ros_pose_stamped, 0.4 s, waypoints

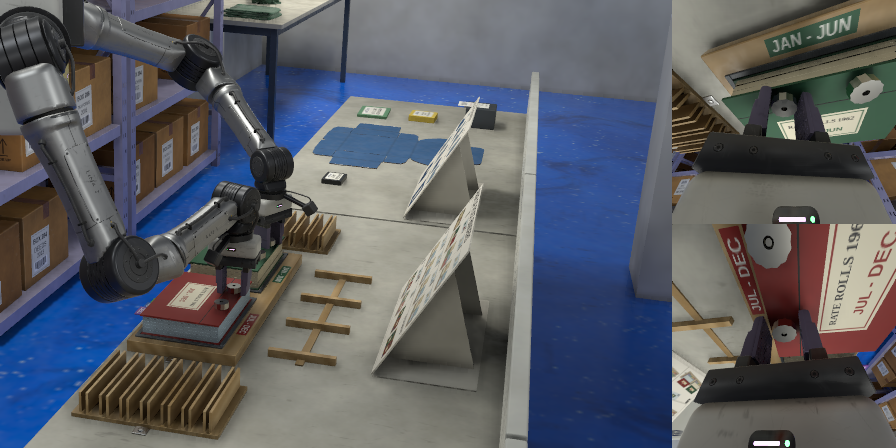R 401 -89 85, 0 0 -100, -94 34 0, 36. L 506 166 85, -1 0 -100, -76 -65 0, 32. Base. Camera 180 -1899 862, 21 92 -33, 98 -20 6
right_pose: {position: {x: 0.4007, y: -0.0886, z: 0.0851}, orientation: {x: -0.576, y: 0.818, z: 0.000, w: 0.001}}
right_gripper: {position: 0.0357}
left_pose: {position: {x: 0.5064, y: 0.1656, z: 0.0849}, orientation: {x: 0.909, y: -0.416, z: -0.003, w: 0.001}}
left_gripper: {position: 0.0317}
base: {forward: 0.0000, left: 0.0000, turn_left: 0.000}

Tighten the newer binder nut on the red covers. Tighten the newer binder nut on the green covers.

right_pose: {position: {x: 0.4009, y: -0.0867, z: 0.0858}, orientation: {x: -0.575, y: 0.818, z: 0.001, w: 0.002}}
right_gripper: {position: 0.0364}
left_pose: {position: {x: 0.5070, y: 0.1654, z: 0.0848}, orientation: {x: 0.907, y: -0.420, z: -0.002, w: 0.001}}
left_gripper: {position: 0.0425}
base: {forward: -0.0001, left: -0.0005, turn_left: 0.000}
